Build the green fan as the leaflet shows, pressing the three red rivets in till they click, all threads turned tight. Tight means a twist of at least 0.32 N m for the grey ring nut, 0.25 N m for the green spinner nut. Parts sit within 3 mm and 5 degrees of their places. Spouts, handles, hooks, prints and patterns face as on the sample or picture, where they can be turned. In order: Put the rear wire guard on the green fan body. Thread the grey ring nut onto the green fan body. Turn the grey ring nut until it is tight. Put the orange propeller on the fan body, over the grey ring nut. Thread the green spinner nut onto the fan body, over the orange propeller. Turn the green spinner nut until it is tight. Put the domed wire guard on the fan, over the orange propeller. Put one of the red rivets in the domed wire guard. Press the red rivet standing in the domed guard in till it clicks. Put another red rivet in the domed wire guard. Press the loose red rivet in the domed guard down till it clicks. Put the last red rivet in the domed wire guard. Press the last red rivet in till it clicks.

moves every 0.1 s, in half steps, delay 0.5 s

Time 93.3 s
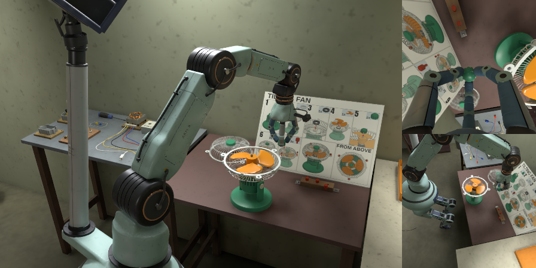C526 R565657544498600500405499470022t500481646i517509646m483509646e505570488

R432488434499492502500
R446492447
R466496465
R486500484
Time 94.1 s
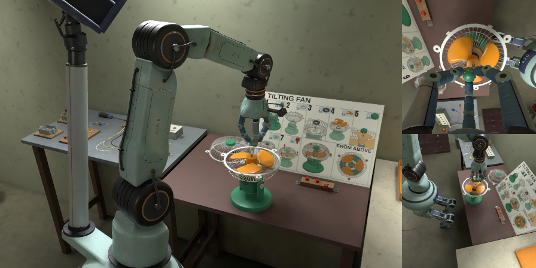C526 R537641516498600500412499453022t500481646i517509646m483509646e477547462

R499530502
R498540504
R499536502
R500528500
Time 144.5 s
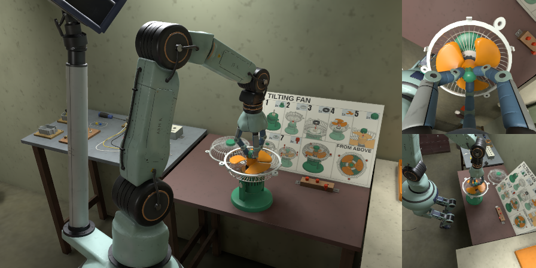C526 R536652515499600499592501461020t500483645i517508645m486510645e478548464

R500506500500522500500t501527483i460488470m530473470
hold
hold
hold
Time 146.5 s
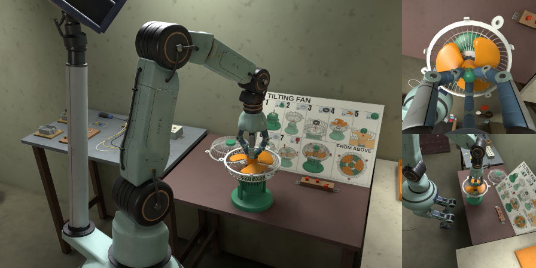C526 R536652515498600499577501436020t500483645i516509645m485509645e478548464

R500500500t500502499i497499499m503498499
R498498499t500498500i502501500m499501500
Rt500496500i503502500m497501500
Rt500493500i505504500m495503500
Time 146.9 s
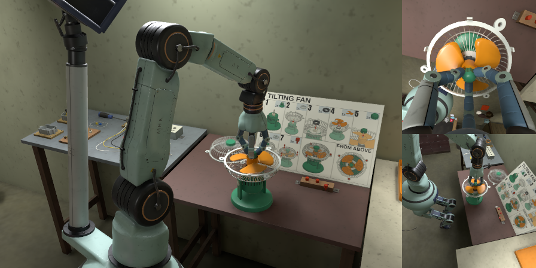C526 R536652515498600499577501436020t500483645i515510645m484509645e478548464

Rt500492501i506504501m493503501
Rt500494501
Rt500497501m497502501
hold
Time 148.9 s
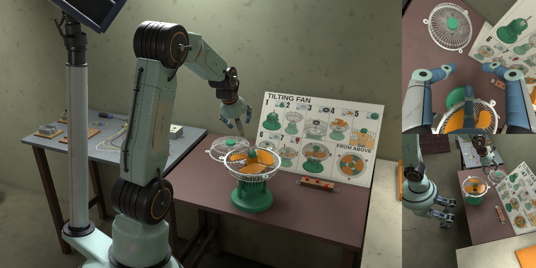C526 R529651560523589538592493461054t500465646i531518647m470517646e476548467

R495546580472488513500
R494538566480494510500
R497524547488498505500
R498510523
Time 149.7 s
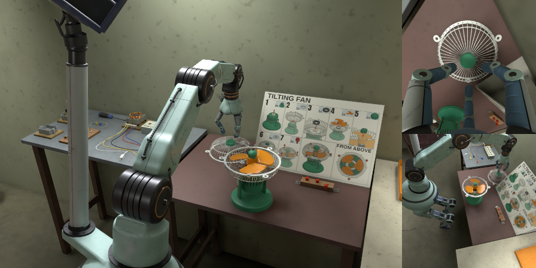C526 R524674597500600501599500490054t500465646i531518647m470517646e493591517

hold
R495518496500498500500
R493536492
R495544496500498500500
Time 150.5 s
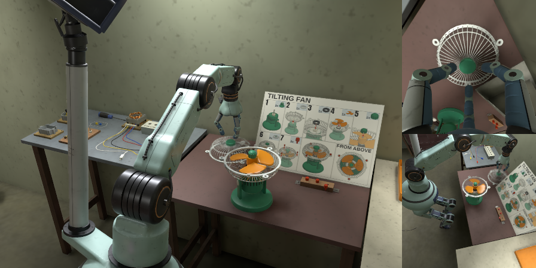C526 R523678599499600499600501491054t500465646i531518647m470517646e493597520

hold
R500502500
hold
Rt500505500i495497500m505498500
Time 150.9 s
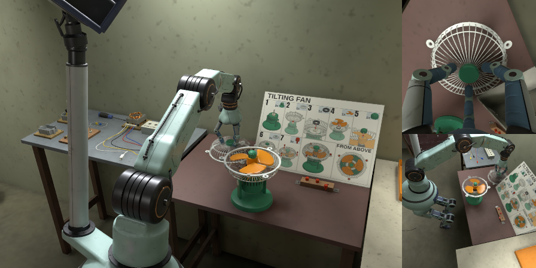C526 R523686599499600499600501492054t500465646i531518647m470517646e493599520

Rt500501500i498499500m502499500
Rt500506499i491495498m509495498
Rt500512496i484491494m515491494
Rt500516495i480489492m519489492
Ri484491493m516491493
R500496500t500513496m516491494
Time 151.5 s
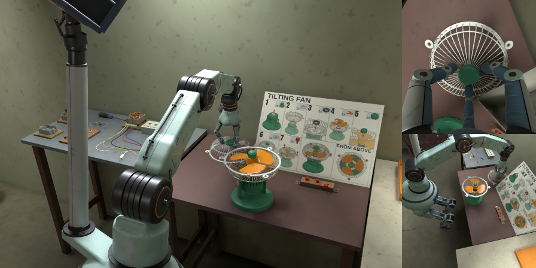C526 R523687599499600499600501492051t500467646i529517647m471517646e493599521

R496474498t500512496
R492450494
R480430481m516491493
R468420469
R464418460497502501500
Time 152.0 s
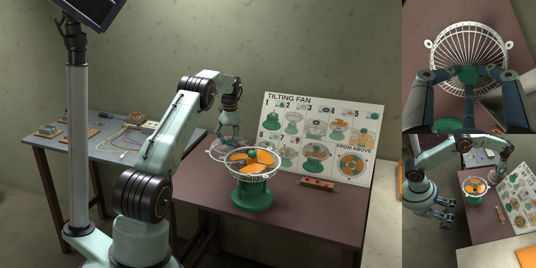C526 R523687599499600499600501492036t500473645i522513645m477513644e493599521

R465420454497504501500
R471426450500504500500
R474426443500504500500
R478428436499504502500
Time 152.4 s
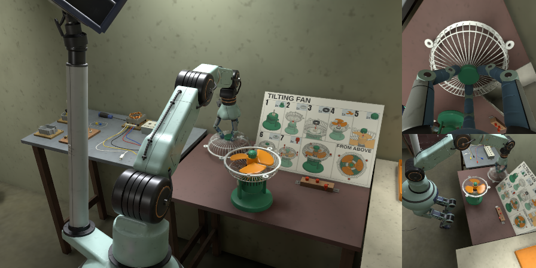C526 R521677597499600499600501492036t500473645i522513645m477513645e491592518

R484434432499504502500
R493438428500504500500
R502444423498504499500
R511450418497504501500
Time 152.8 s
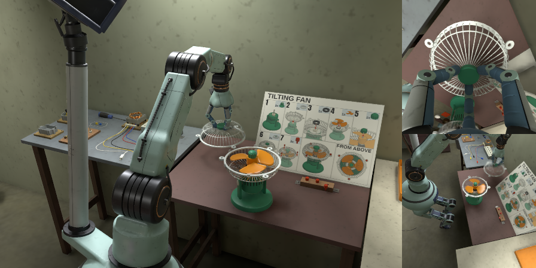C526 R514660587499600499599501489036t500473645i522513645m477513645e487575507

R517456415499504502500
R523464416499504502500
R529468414498504499500
R535476415498504499500
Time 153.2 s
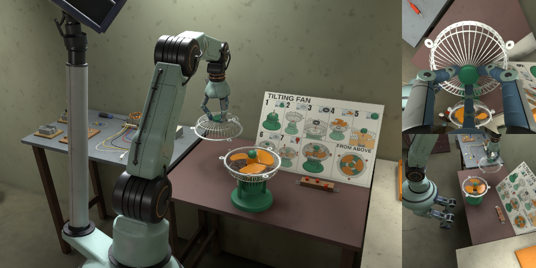C526 R510645572499600500599501486036t500473645i522513645m477513645e482561492

R538480414497504501500
R541486415497504501500
R545494417498504499500
R549502417
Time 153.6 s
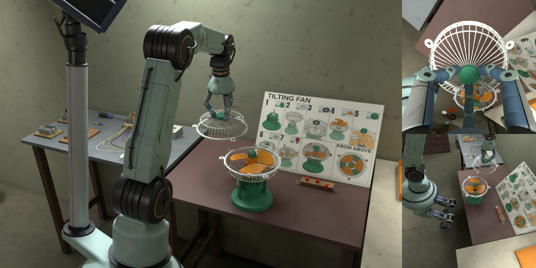C526 R514635554498600500599502483036t500473645i522513645m477513645e479552476

R549508422498502499500
R546516433
R537520451
R519512474
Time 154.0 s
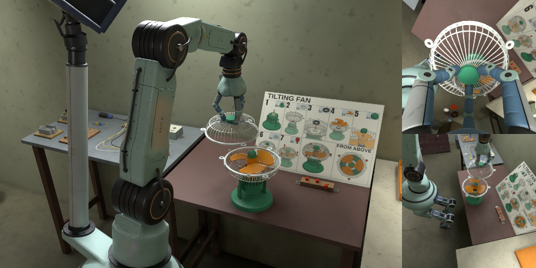C526 R523630535498600499598502480036t500473645i522513645m477513645e476548464

R506504492
hold
hold
R501524503
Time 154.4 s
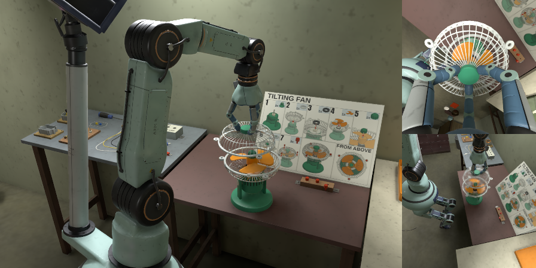C526 R533632518498600499598502479036t500473645i522513645m477513645e473546459

R502548501497498501500i485493494m517491492
R502548501
R502538501
R500528500
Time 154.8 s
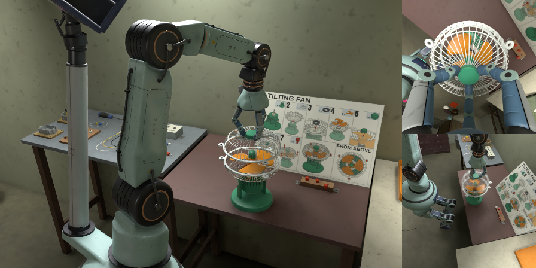C526 R536634515498600499598502479036t500473645i522513645m477513645e473546459

R500520500
hold
R500504500
hold
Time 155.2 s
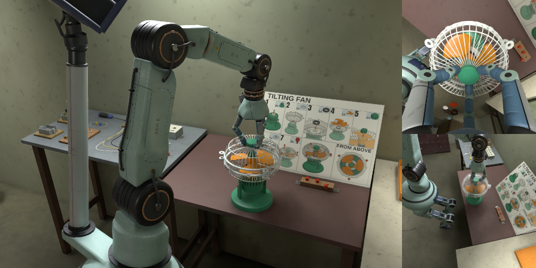C526 R536643515497600498598502479036t500473645i522513645m478513645e476547461

hold
Rt500506498i492496498m509495497
Rt500501500i499500500m501500500
R500502500t500498500i502501500m498501500
Rt500496500i504502500m497502500
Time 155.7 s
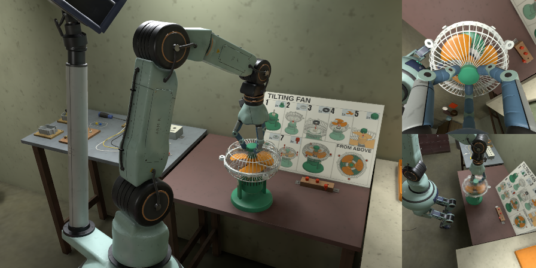C526 R536646515498600498598502479038t500472646i523513645m477513645e477547462

Rt500493500i507504500m493504500
Rt500491501i508505502m492505501
Rt500491501i509505502m491505501
Rt500495501i508505502m493504501
Rt500499500i508505502m497502501
Rt500502500i508504502m501500500
Rm502499500
Ri506503502
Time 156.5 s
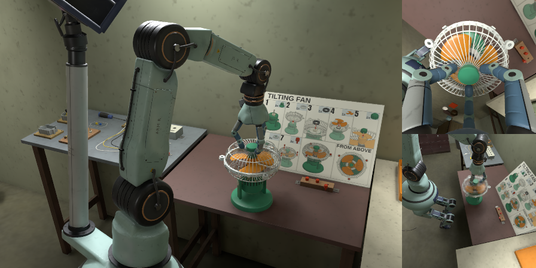C526 R536646515498600498598502479052t500465646i528516645m470517646e477547462

hold
Rm501499500
Ri503502502
R504488502503500499500t500511500i491495501m510494500
R511460505504500495500i490494500m510494500
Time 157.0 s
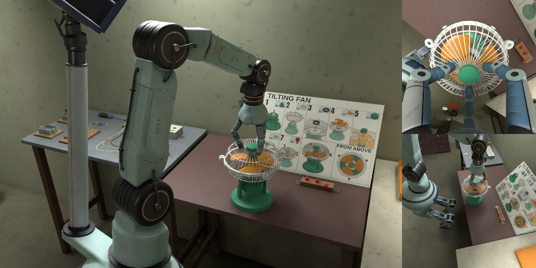C526 R536645515498600498598502479059t500463646i533519646m467519646e477547462

R531444513511500487500t500512500i487493499m510494500
R563450526520500477500t500507500i488493499m509495500
R584472537524498469500t500504499i493496498m505497498
R596498545525498468500t500504500i496498500m503498500
R599526544520500472500t500504499i495497498m504497498
R594552539515500478500t500509497i489494495m511494496
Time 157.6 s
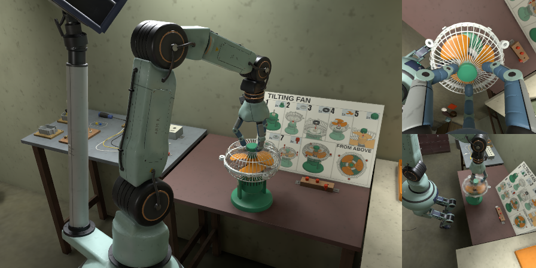C526 R537641515500600500598500479046t500471647i529517648m474515647e475547461

R589576537506498487500t500501499i498499499m502499499
R577590529496498500500t500505498i493496497m506497497
R566600523487500514500t500498501i502501501m498501501
R559604520481500524500t500505499i494497498m506497498
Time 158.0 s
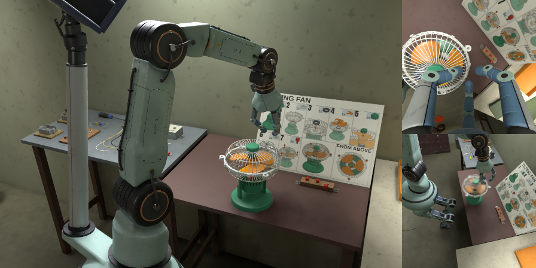C526 R555635524519597517596484479027t500478646i519511646m482511646e476547461

R553604515480498528500t500508497i490494495m511494495
R546600511477498529500t500498501i502501502m498501502
R534584508481500524500t500493503i508505504m492505504
R524566505488500516500m490506505
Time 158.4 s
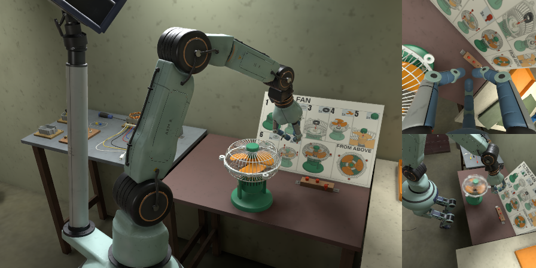C526 R574651531526594521595478479015t500483644i513508644m487507644e492555472

R514542503494500508500
R505518503
hold
R500500500500500500500
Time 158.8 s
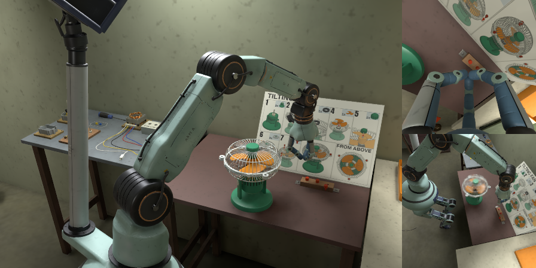C526 R584670534509599508598492482002t500489643i507504641m493504641e514575486

hold
hold
R499522497
R499544493
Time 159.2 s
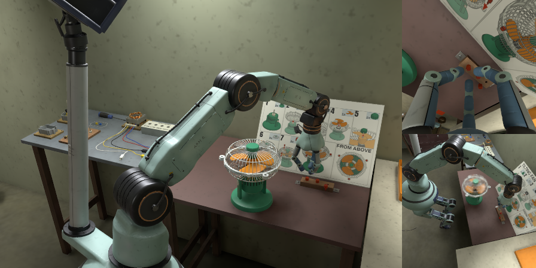C526 R588683535498600499598502482022t500481646i516510646m484509646e522587490

R500544496
R499532497
R500516500
R500506500
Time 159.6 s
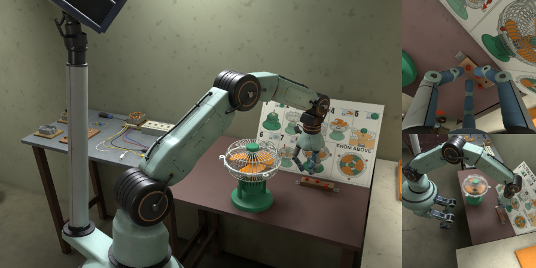C526 R588683535498600499598502482022t500481647i516510646m483510646e522587490

hold
hold
R500500500
R499498502
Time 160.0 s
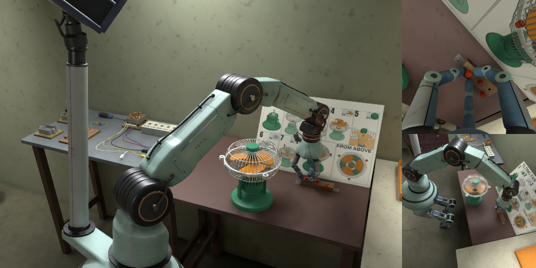C526 R588692534498600499598502482022t500481647i516510646m483510646e523590491

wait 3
Rt500505500i497498500m504498500
hold
Rt500505500m504498500
Rt500505500i497498500m504498500
Rt500505500i497498500m504498500
Rt500505500i497498500m504497500
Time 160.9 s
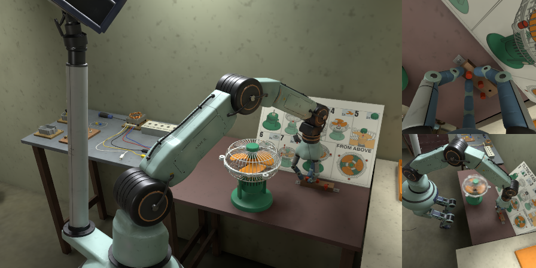C526 R588692534498600499598502482022t500481646i516510646m483509647e523590491

Rt500499500i496498501m500499500
Rt500503499i498498499m504497498
Rt500506497i494496496m508495495
Rt500507496
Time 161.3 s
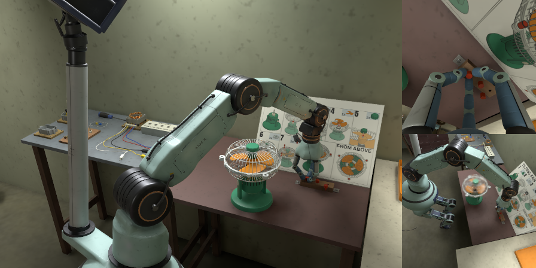C526 R588692534498600499598502482012t500487647i513508646m488507647e523590491

R500496500t500505497i495498497m507497496
R500484500m506497497
R498470499
R496458498
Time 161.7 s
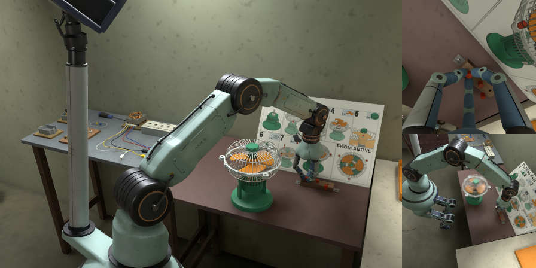C526 R588692534498600499598502482010t500488647i511506647m488506647e523590491

R487442500
R471426499
R456412499500502500500
R445408498
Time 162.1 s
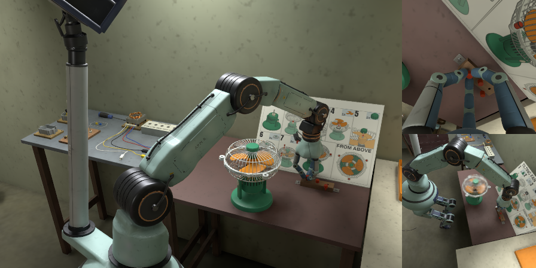C526 R588689534498600499598502482009t500489646i511507646m489507647e523589491

R438408499500504500500
R434414499499504502500t500505498i493496497m507495497
R428422501499502502500t500506498i493496496m507494496
R423434498499502502500t500506497m508494495
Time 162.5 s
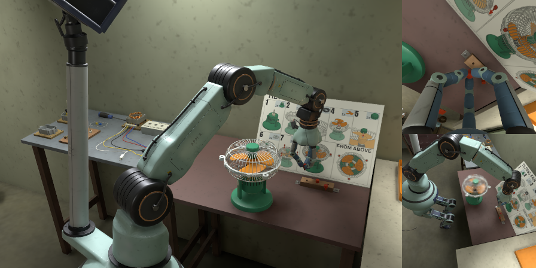C526 R584675534498600499598502482009t500489646i511507646m489507647e518582488

R425452499499502502500i492496496
R436472500i493496496
R458488500m508495496
R482496500t500505498i494497497m507496497
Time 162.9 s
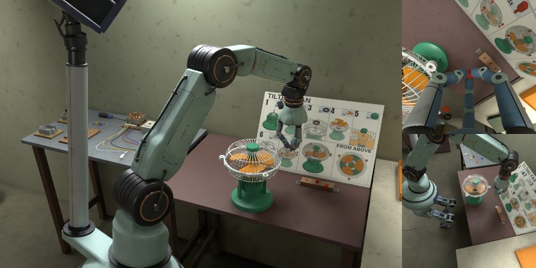C526 R570655534499600499598501479008t500489646i511506646m489507647e506567483

Ri495498497m505497497
Ri495498498
hold
R500510500t500507497i491495496m509494495
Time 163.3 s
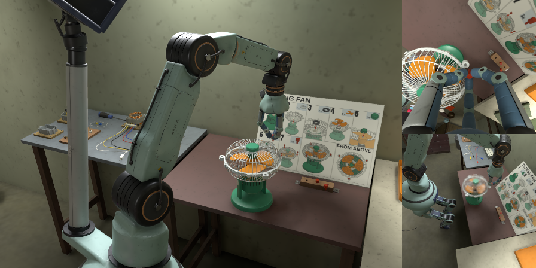C526 R556646534499600499598501478008t500489646i511506646m489506646e494558477

R501526498t500509495i488493493m512492493
R501532498
R500524500t500509495
R500516500
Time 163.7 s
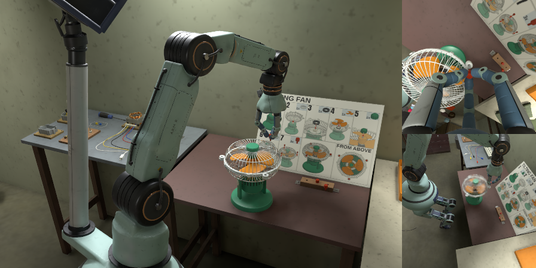C526 R553646534498600499598502478009t500489646i511507646m489507646e492557477

R500512500m512493493
R500512500
R500516500t500510495m513492492
R500516500t500511494i487493492m515491491
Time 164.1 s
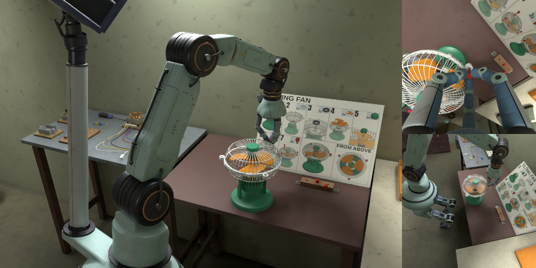C526 R553651533498600499598502478008t500489646i511506646m489506646e493558478

Rt500512494i485492491m516491491
Rt500513493i484491490m517490490
hold
hold
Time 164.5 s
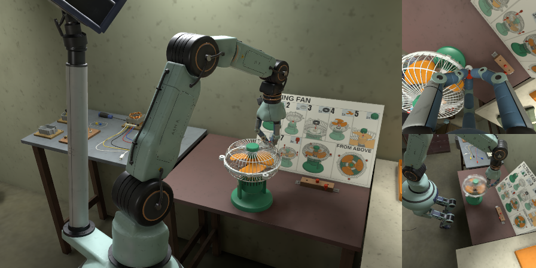C526 R553653533498600499598502478007t500489646i510506646m489506646e494558478

R502504501t500506497i492495495m509495495
R502500501t500500501i499500500m501500500
Rt500498500i502501500m498501500
R500500500t500497500i503502500m497502500
R500496500t500498499
R500490500i501501500
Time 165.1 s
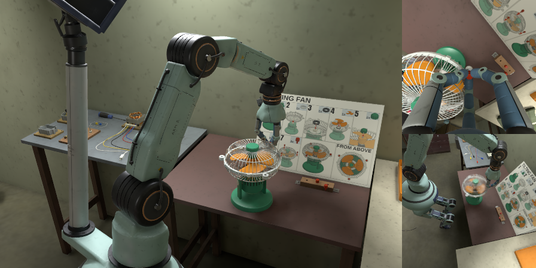C526 R553654533498600499598502478007t500490646i510506645m489506646e494558478

R500476500t500498500
R500468500
R500476500t500498501i501500501
Rt500498501
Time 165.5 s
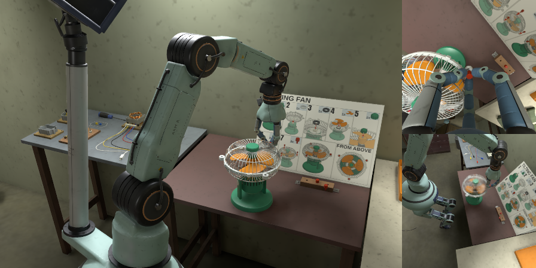C526 R553653533498600499598502478013t500487646i513507646m487507646e494558478

hold
Rt500499500
Rt500505500i495498500m504498500
hold
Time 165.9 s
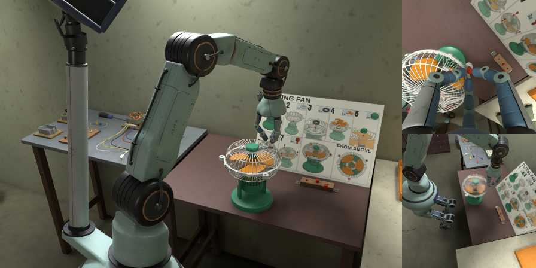C526 R553648533498600499598502478015t500485646i514508646m486508646e493557477

Rt500505500i495498500
Rt500505500i495497500m504498500
Rt500505500i495497500m504498500
Rt500505500i495497500m504498500
Rt500505500i495497500m504497500
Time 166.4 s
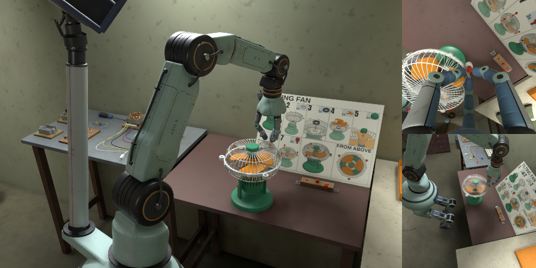C526 R553648533498600499598502478013t500486647i513507647m487507646e493557477

R500506500m504497500
R501512503t500504498i495496497m504498498
R501514503t500506497i493495496m506497497
R500512500i494496496m505497497
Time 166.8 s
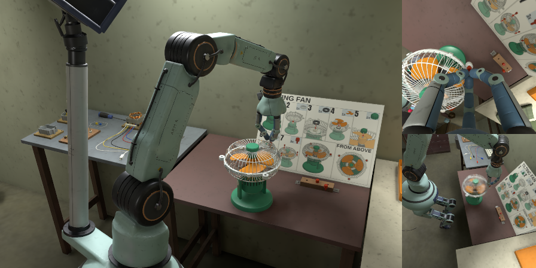C526 R553648533498600499598502478002t500492647i507505647m492505647e493557477

R499510497t500506497i493495496m506496497
R499510497
R500514500
R499518502t500518490i479487485m520489487
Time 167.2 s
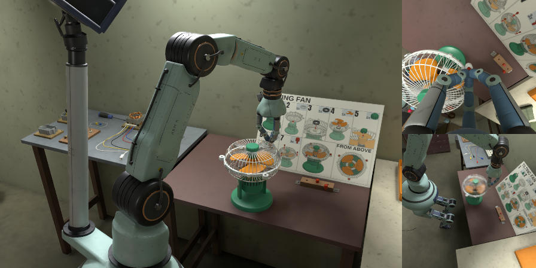C526 R553650534498600499598502478000t500493648i506504648m493504648e493558478

R499522502500500500500t500528480i467480469m532482471
R497522501t500534474i461477458m538478461
R497524501
R497526501m537479462
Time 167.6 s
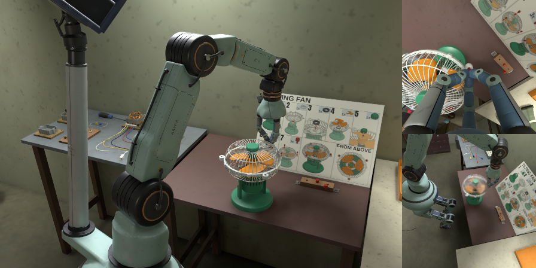C526 R553650533498600499598502478000t500493648i506504648m493504647e493558478

R498526499i462476459
R500526500
hold
R501526503
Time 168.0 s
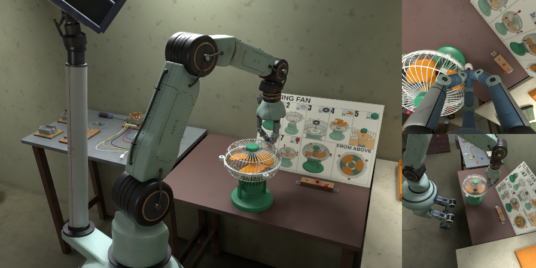C526 R553651533499600499598501478000t500495646i504504647m494503646e493558478

R501518503
R500510500
R500510500
hold
hold
